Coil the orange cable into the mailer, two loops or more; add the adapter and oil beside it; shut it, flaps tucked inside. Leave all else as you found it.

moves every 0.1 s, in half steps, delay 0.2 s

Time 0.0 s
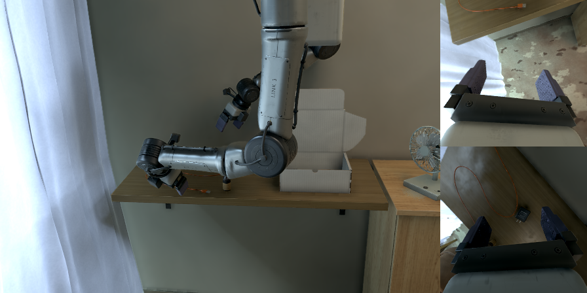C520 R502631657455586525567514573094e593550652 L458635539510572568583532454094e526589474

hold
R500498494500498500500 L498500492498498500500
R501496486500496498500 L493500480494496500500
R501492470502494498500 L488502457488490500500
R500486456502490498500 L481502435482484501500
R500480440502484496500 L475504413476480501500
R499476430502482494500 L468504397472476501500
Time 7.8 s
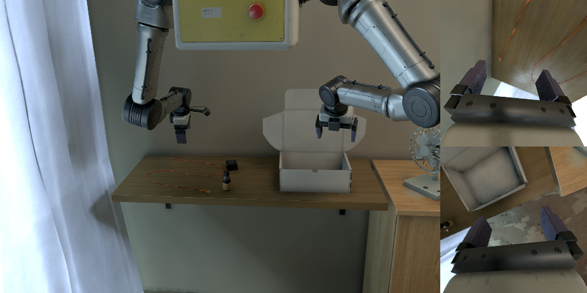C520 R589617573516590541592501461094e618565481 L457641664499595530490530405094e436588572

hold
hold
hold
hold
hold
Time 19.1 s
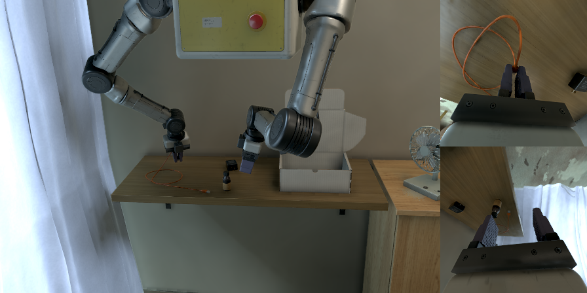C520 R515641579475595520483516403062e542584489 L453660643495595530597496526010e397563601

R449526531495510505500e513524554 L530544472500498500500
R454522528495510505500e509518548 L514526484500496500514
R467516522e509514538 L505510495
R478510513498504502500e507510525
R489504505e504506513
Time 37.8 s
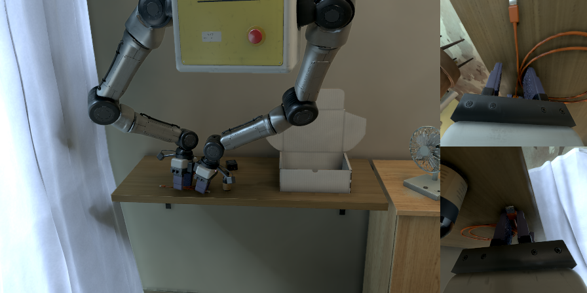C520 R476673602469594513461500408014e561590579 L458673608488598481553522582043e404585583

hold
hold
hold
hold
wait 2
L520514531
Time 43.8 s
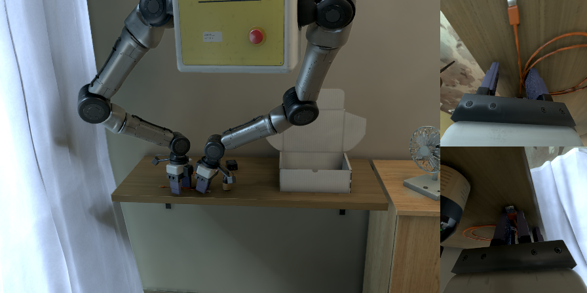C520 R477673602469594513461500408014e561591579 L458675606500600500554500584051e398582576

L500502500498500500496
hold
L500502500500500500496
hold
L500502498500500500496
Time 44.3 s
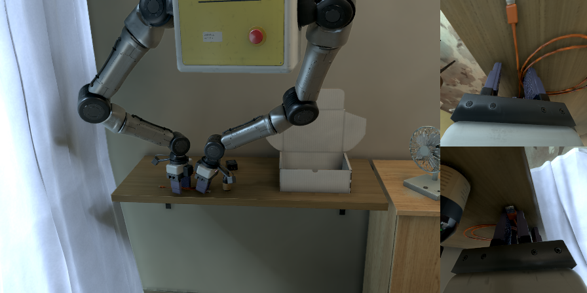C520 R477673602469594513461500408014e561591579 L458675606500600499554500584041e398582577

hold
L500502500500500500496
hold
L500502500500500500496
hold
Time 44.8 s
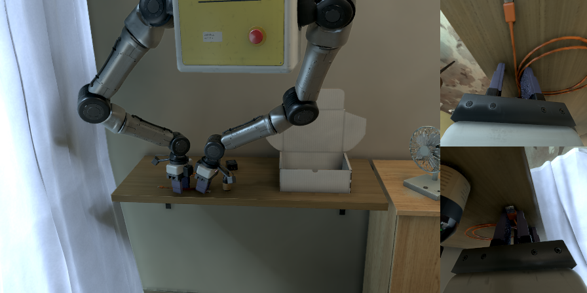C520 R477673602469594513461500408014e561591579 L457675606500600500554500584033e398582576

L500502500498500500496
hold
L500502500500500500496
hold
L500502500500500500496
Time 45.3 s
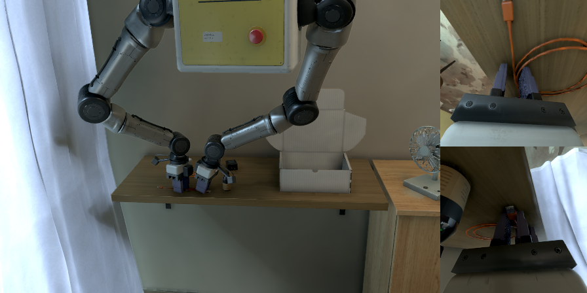C520 R477673602469594513461500408014e561591579 L458675606500600499554500584022e398582576

hold
L500502500500500500496
hold
L500502500500500500496
hold
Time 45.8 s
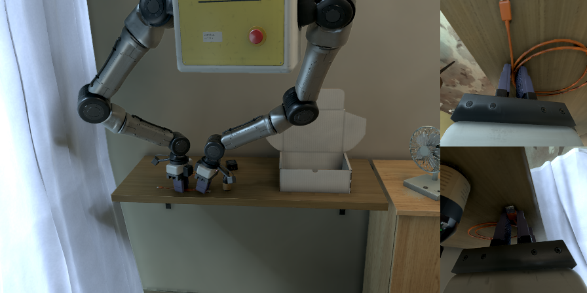C520 R477673602469594513461500408014e561591579 L457675606500600500554500584014e398582576

L500502500498500500497
hold
L500502500500500500497
hold
hold
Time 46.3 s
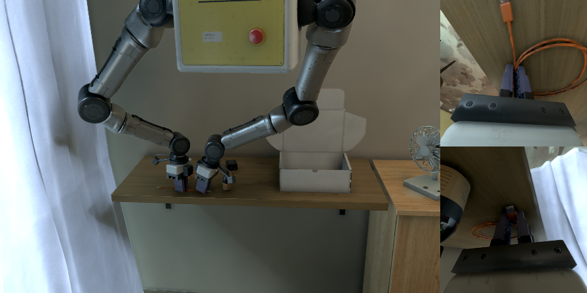C520 R477673602469594513461500408014e561591579 L458675606500600499554500584007e398582577

hold
R500502502500500500514
hold
hold
hold
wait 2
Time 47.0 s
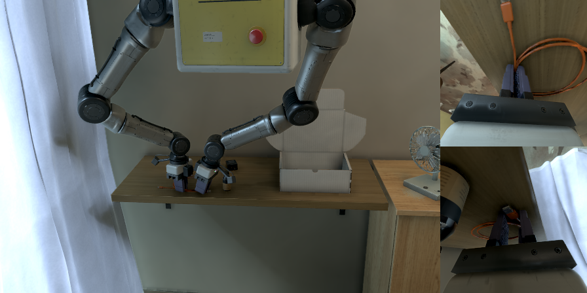C520 R476673602469594513461499408027e561591579 L457675606500600500554500584006e398582576

R501502504
R502500502
R504492503 L500496500
R505476497 L500486500
R508458489 L501470504
R515444482502496500500 L503452508e484484502
R526436471504488499500 L506438515
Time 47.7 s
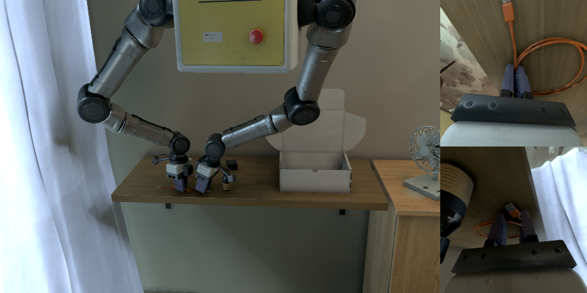C520 R477671602469594513461500408028e563591580 L457673606500600500554500584006e397581577

R538432461507480495500 L507426519
R552436447509474493500e570482522 L510418530
R563440438511468491500e574478523 L509414534502500500500
R572448431511462491500e574476519 L513414536504500501500
R577454426511460491500e570474516 L514414540508500501500
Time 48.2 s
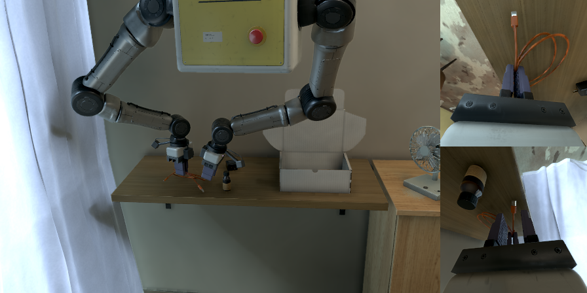C520 R485655594469594514473505404028e577588584 L459657611500600500554500584006e392575580

R579458426514460490500 L514414546512500500500
R581462427514460490500 L515414551516500500500
R581462425512460490500 L515414553520500501500
R583464425512460490500 L518414557522500501500
R577466430511462491500 L516418555520500501500
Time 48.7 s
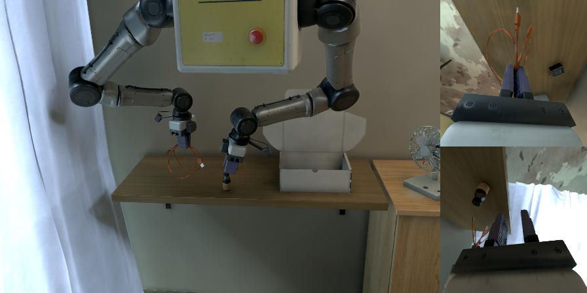C520 R504643576472595515507517402028e595582588 L462635621500600508554493584006e389570587

R567470439509466491500e556496474 L513428548518500501500
R553476451507474493500e555510455 L511444536514500500500
R538484463505482495500e545516450 L509462523510500501500
R521492479503490496500e529510466 L506478515506500501500
Re513506482 L501490508
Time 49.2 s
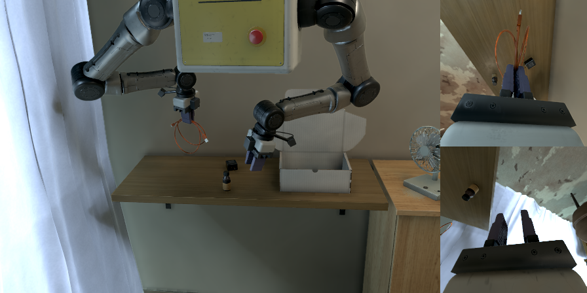C520 R522634560474595515537524410028e609579583 L466615634499597525554480582006e390567594

R500500500500498500500
hold
hold
hold
hold
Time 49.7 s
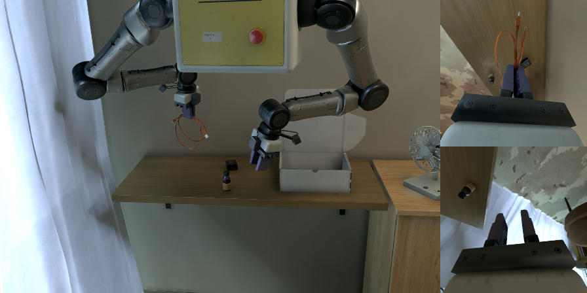C520 R525633557475596515542525413028e613580579 L466612636499596527554478581006e390567595

R500500500
hold
hold
B501497502
B502488507
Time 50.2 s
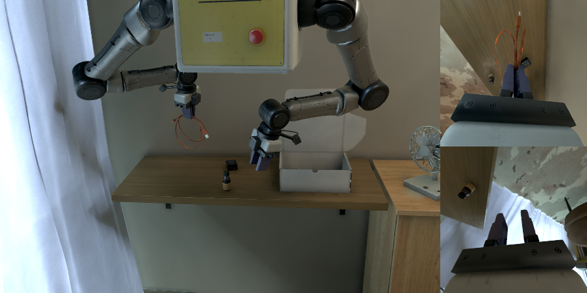C520 R525633557475596515542525413028e613580579 L467612636499596527554478581006e390567595

B504477513
B505465519
B506455524
B507446529
B507439534
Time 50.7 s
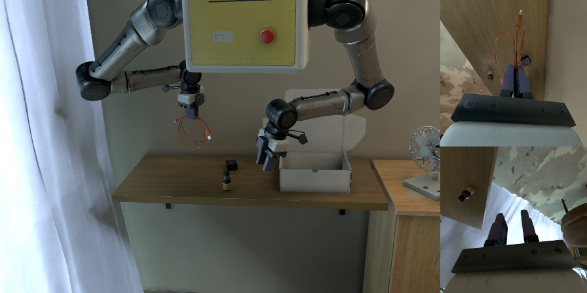C520 R532633557474596514545525414028e620580581 L471612633498596527551478583006e397567590

B505434537
B504431538
B502429538
B500429538
B498432537
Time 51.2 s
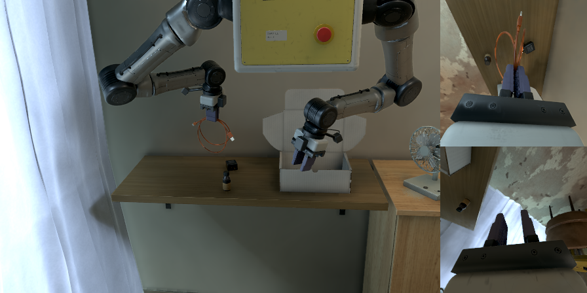C520 R561633553473596511555525420028e644580588 L491612622495596526541478588006e422567570

B497438534
B496445531
B495453526
B495462521
B496472515
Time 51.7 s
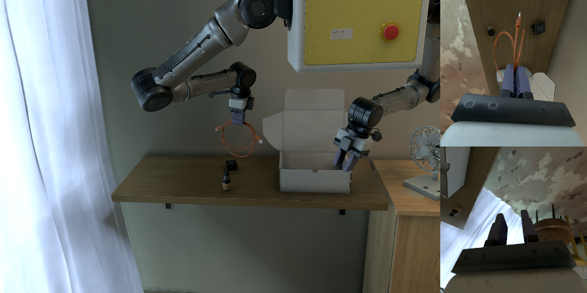C520 R591633550472596508564525427028e670580594 L514612609492596526530478593006e451567549

B498484509
hold
hold
hold
hold
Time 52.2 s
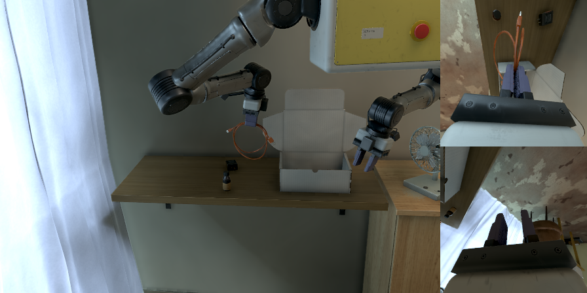C520 R603633548471596506568525431028e679580597 L522612604490596525525478594006e463567541

hold
hold
hold
hold
hold
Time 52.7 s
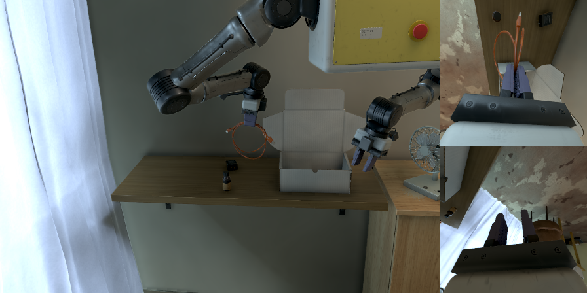C520 R602633548471596506568525431028e679580597 L522612604490596525525478594006e462567541

hold
hold
L493502505500490496500
L487502513500478491500
L477504524499460484500
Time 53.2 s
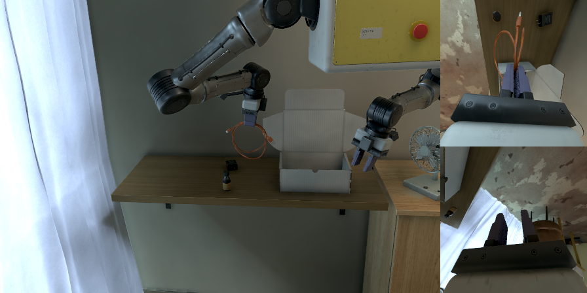C520 R602633548471596506568525431028e679580597 L522612604490596525525478594006e463567541

L473506531496444476500
L480508535495428470500
L499506533493418470500
L529506526491414469500
L554504518488412470504
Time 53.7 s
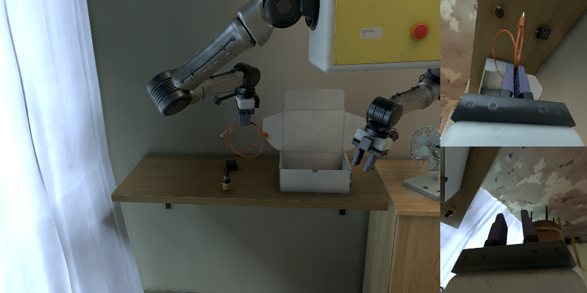C520 R602633548471596506568525431028e679580597 L517614610497598520483479596006e464568540

L573502510486410470500e589584511
L584500507482412473500e601584513
L592502504481420475500
L595504503486430479500
L597510502490448484500
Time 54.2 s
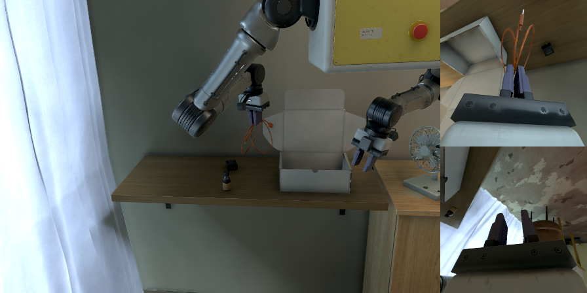C520 R602633548471596506568525431028e679580597 L530614614511599512417502556006e482587542

L600514501496464489500
L602522502501482494500
L600530501506494496500
L589542505
L575552506504500500500
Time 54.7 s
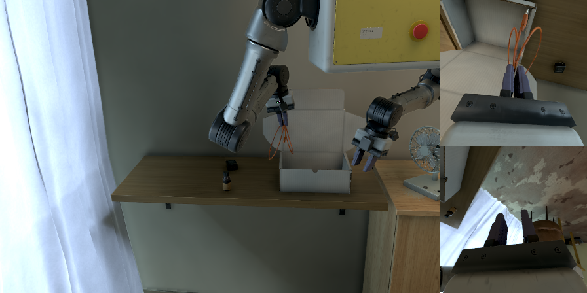C520 R602633548471596506568525431028e679580597 L556617615519598511403517517006e506600545

L553562511
L530572511503498504500
L507578508502498510500
L491578504500498513500
L487572498499498515500
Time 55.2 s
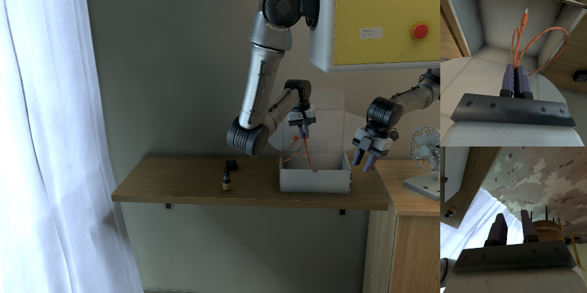C520 R602633548471596506568525431028e679580597 L573632617518597515403516517006e518603545

L490564493495498518500
L509552487492498516500
L525542486489498512500
L544536484487500507500
L553532484487500504500
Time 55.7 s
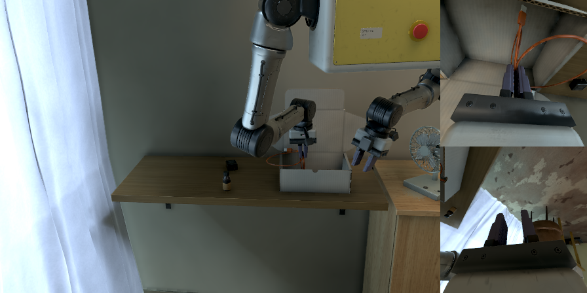C520 R602633548471596506568525431028e679580597 L572650616503599511401502515006e523604545

L558534487490500502500
L555540489493500501500
L545546491493500501500
L530550493
L512546499
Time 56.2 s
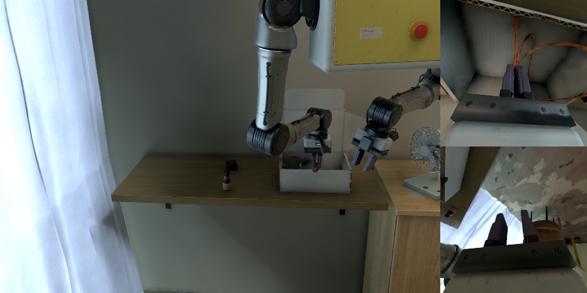C520 R602633548471596506568525431028e679580597 L584659613500600502401500514006e533605548

L496540500
L483530503
L479520503
L480512504
L486506502
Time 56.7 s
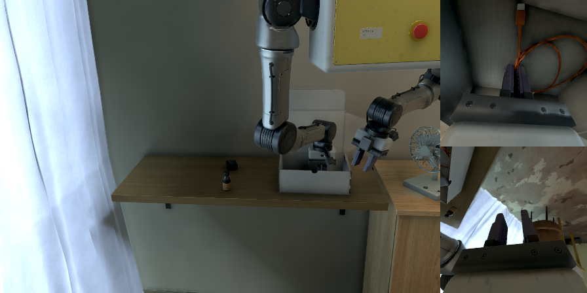C520 R602633548471596506568525431028e679580597 L587670612500600500401500514006e537605550

hold
hold
hold
L500500500500500500514
hold
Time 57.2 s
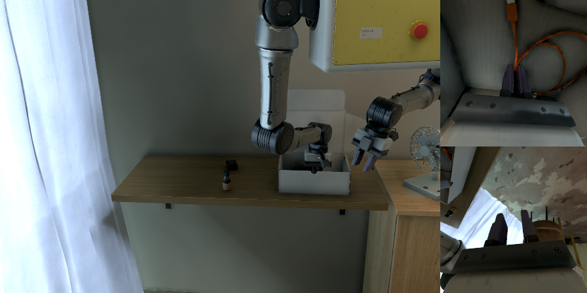C520 R602633548471596506568525431028e679580597 L584671613500600500401500514006e536605550

hold
hold
hold
hold
hold
hold
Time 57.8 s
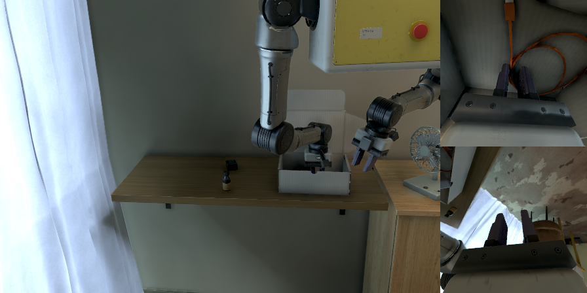C520 R602633548471596506568525431028e679580597 L584671613500600500401500514020e536605550

L500494500
L499482497
L500460496
L498438495
L491422496
L478416495500498500500
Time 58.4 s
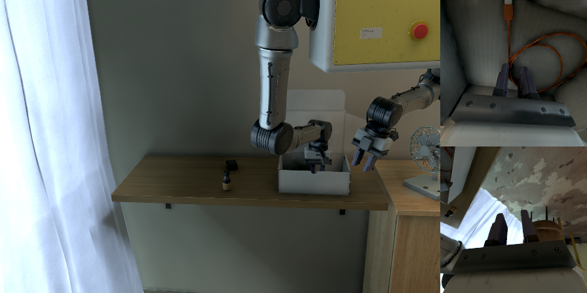C520 R602633548471596506568525431028e679580597 L584667612500600500401500514020e535605549

L456424498502496501500
L431442503505494503500
L406464509508492502540
L387482510508490502540
L376490511508490502540
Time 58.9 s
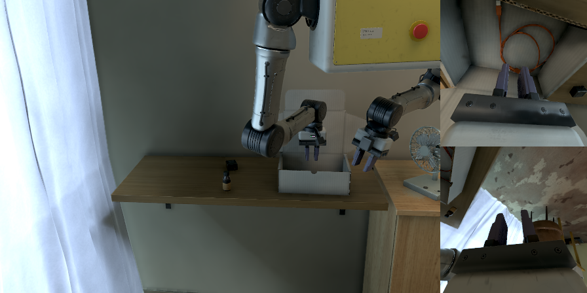C520 R603633548471596506568525431028e679580597 L576649612500600503401499512020e526605545

L374492515511490501540
L374492515511490501540e415474473
L374492515511488501540
L377494518511488501500
L381496523513488502500
